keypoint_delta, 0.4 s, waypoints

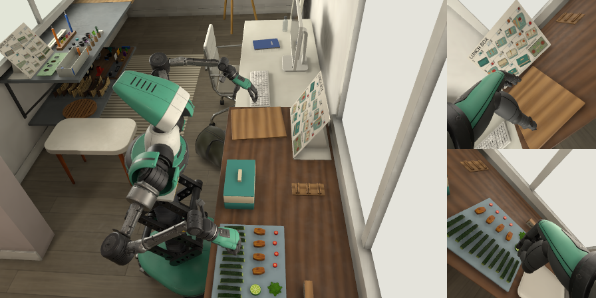R -56 1163 703, 0 100 -1, 100 0 8, 0, tips 21 44 82, 17 49 125, 6 43 75, -10 40 67, -22 39 60. L 32 1158 1596, 1 100 0, -96 1 26, 96, tips 15 12 123, 21 -106 124, 4 -106 125, -12 -107 122, -28 -104 102. Base. Camera 2214, -5 69 72, 100 7 0

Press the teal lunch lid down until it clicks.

R500500500407500493593500507t494446542i502552501m498556550r498559557l494552548 Lt500500500i500500500m500500500r500500500l500500500 B500500500
